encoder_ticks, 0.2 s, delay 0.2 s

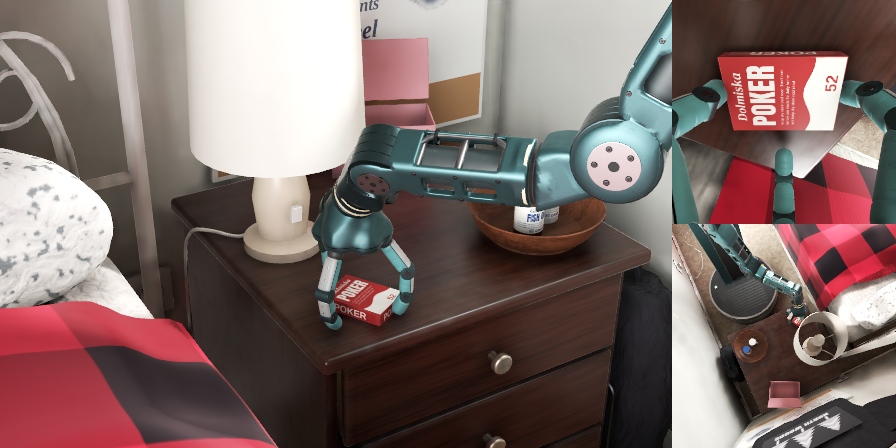R joints -38 15 71 -29 -57 -130, 453 233 539, 0 0 -100, -100 3 0, 90, tips 0 -59 152, 50 29 152, -37 21 152. Torso joints 509. Camera -506 783 1248, 77 -42 -47, -49 -87 -2
1618,2222,2852,1713,1405,566,90,0,-59,152,50,29,152,-37,21,152,509

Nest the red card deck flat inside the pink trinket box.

1622,2200,2970,1695,1283,594,75,0,-48,153,37,21,152,-37,21,152,509
